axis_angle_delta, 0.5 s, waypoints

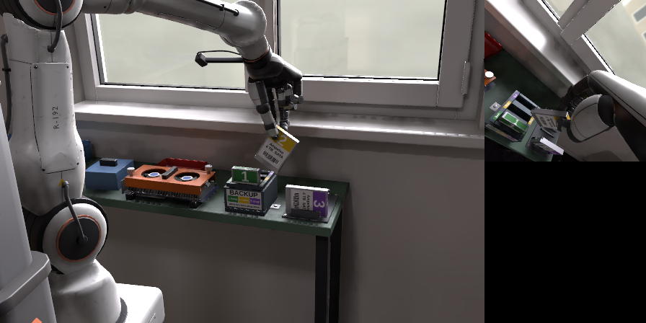R 577 -268 204, -3 -19 -98, 99 -14 0, 9, tips 22 52 175, 34 83 178, 8 83 177, -14 60 80, -31 59 73. Base. Camera -539 -453 546, 91 22 -35, 22 -97 -4

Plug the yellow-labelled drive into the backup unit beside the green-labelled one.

position: 0.6 9.4 -2.3; rotation: -0.99 0.14 0.00 34.0; gripper: 0.0; thumb: 0.1 2.0 -0.7; index: -0.2 -1.1 -0.4; middle: 0.0 -1.0 -0.5; ring: 0.0 0.0 0.0; little: 0.1 0.0 0.0
base: 0.0 0.0 0.0
